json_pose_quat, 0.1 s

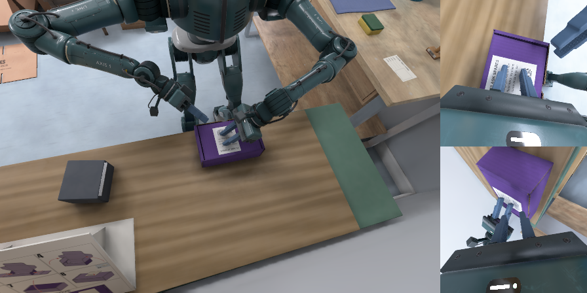R 411 -121 890, 55 67 -50, -68 1 -73, 26. L 483 -62 858, 1 -62 -78, -100 1 -2, 27. Base. Camera 742 -195 1463, -35 16 -92, 25 97 8
{"right": {"position": [0.411, -0.121, 0.890], "rotation": [0.498, -0.704, 0.505, -0.031], "gripper": 0.026}, "left": {"position": [0.483, -0.062, 0.858], "rotation": [0.228, 0.661, -0.674, 0.239], "gripper": 0.027}, "base": [0.000, 0.000, 0.000]}

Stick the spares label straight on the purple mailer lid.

{"right": {"position": [0.417, -0.156, 0.901], "rotation": [0.485, -0.704, 0.519, -0.010], "gripper": 0.066}, "left": {"position": [0.484, -0.062, 0.851], "rotation": [0.226, 0.662, -0.675, 0.235], "gripper": 0.046}}
